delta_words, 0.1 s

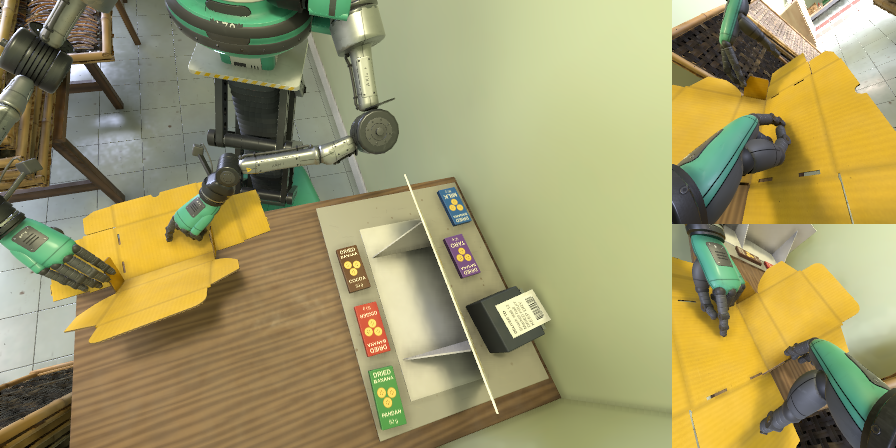R -448 688 198, 10 99 -5, 86 -11 -50, 96, tips 15 -12 123, 21 105 124, 4 107 125, -13 107 121, -28 105 102. L -270 764 310, -9 99 -8, 75 12 65, 0, tips 33 -78 95, 29 -110 121, 5 -40 64, -10 -37 59, -22 -37 54. Base. Camera 1606, 11 91 41, 99 -12 0

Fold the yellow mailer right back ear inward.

R left 10 down 4 away 20 tipaway 0t500500500i500501499m500499500r500500500l500500500 L right 3 down 11 away 2 tipaway 1 tipright 2t499501500i500513504m500501500r500500500l500500500 B500500500
